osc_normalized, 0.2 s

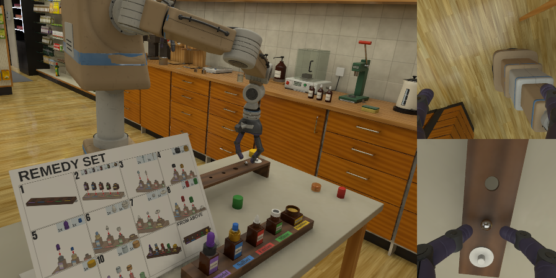R 416 -298 94, 0 0 -100, -35 94 0, 32, tips 0 -25 146, 0 24 146. L 345 324 417, 0 0 -100, 0 -100 0, 126, tips 0 75 146, 0 -74 147. Base. Camera -261 -1216 547, 46 82 -33, 88 -47 6

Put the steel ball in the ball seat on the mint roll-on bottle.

[-0.002, -0.005, -0.056, 0.000, 0.000, 0.000, 0.65, 0.000, 0.016, 0.000, 0.000, -0.017, 0.000, 0.000, 0.000, 0.000, 0.000, 0.000, 0.000, -1.00, 0.000, 0.000, 0.000, 0.000, 0.000, 0.000, 0.000, 0.000, 0.000]
